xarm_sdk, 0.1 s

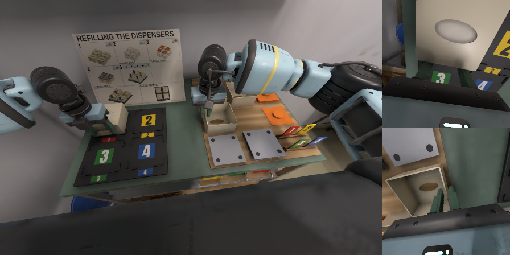R 514 -113 912, 0 0 -100, 1 100 0, 14. L 494 284 898, 1 0 -100, 0 -100 0, 59. Base. Head -8 55. Camera 185 -10 1302, 57 -8 -82, -14 -99 0
right.set_servo_cartesian([514.1, -113.3, 912.4, -179.8, 0.1, 179.6])
right.set_gripper_position(106)
left.set_servo_cartesian([494.1, 284.0, 897.7, -180.0, -0.8, 0.2])
left.set_gripper_position(456)
base.move(0.0, 0.0, 0.0)
head.move(-7.9, 54.9)

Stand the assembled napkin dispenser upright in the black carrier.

right.set_servo_cartesian([514.2, -113.2, 906.8, -179.8, 0.2, 179.6])
right.set_gripper_position(0)
left.set_servo_cartesian([493.5, 284.2, 902.8, -180.0, -1.0, 0.1])
left.set_gripper_position(497)
